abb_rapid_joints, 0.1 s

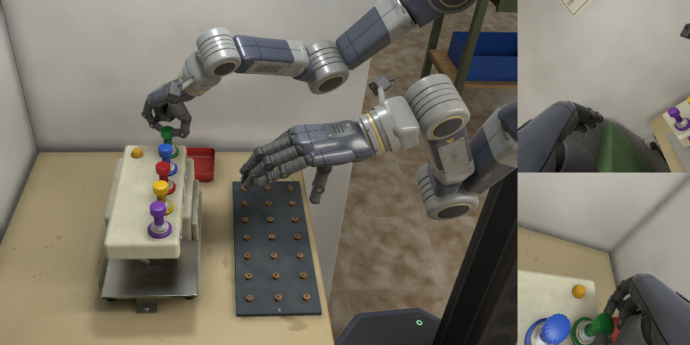R joints 10 50 -40 70 -2 -92 60, 634 -168 990, 0 0 -100, 81 -59 0, 11, tips 16 28 106, 18 64 108, 7 44 64, -10 42 58, -22 41 52. L joints -55 29 60 136 -9 -84 -22, 467 191 1138, 47 0 -88, -88 -1 -47, 96, tips 15 12 123, 21 -106 124, 4 -106 125, -13 -107 122, -28 -104 102. Torso joints 667. Base. Camera 610 819 1661, -13 -78 -62, -99 14 4
T_ROB_R: MoveAbsJ [9.8,50.1,-39.8,69.6,-1.8,-91.7,59.8], vmax, fine, tool0;
T_ROB_R: g_MoveTo 11.1;
T_ROB_R: Set_thumb [16.4,28.3,106.3];
T_ROB_R: Set_index [17.7,64.4,107.6];
T_ROB_R: Set_middle [6.6,44.4,64.3];
T_ROB_R: Set_ring [-10.3,41.9,57.6];
T_ROB_R: Set_little [-21.8,41.2,52.5];
T_ROB_L: MoveAbsJ [-55.4,28.6,60.0,136.0,-9.3,-84.4,-21.9], vmax, fine, tool0;
T_ROB_L: g_MoveTo 96.0;
T_ROB_L: Set_thumb [15.1,12.0,123.1];
T_ROB_L: Set_index [21.1,-105.7,124.2];
T_ROB_L: Set_middle [4.0,-106.2,125.3];
T_ROB_L: Set_ring [-12.5,-106.9,121.5];
T_ROB_L: Set_little [-28.1,-104.4,102.2];
Set_torso [667.2];
Set_base [0.0,0.0,0.0];

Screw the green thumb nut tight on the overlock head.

T_ROB_R: MoveAbsJ [2.7,54.6,-37.0,59.8,-7.0,-99.8,76.6], vmax, fine, tool0;
T_ROB_R: g_MoveTo 7.3;
T_ROB_R: Set_thumb [16.4,29.3,105.3];
T_ROB_R: Set_index [17.7,63.4,106.6];
T_ROB_R: Set_middle [6.6,44.4,65.3];
T_ROB_R: Set_ring [-10.3,41.9,58.6];
T_ROB_R: Set_little [-21.8,41.2,53.5];
T_ROB_L: MoveAbsJ [-55.4,28.7,59.9,135.9,-9.4,-84.4,-21.9], vmax, fine, tool0;
Set_base [0.1,-0.1,0.0];
